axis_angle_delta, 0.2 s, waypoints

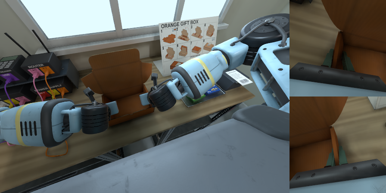R 483 -134 27, 65 2 -76, 3 -100 0, 9. L 479 77 33, 66 1 -75, 3 -100 1, 28. Base. Head -18 53. Camera 185 -23 447, 57 -19 -80, -31 -95 0

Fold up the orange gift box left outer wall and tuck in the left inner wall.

right position: 0.0 0.0 -1.3; rotation: 0.37 0.90 0.23 0.4; gripper: 0.0
left position: 0.2 0.1 -0.1; rotation: 0.75 -0.25 0.62 0.2; gripper: 2.8
base: 0.0 0.0 0.0
head: 0.1 0.0
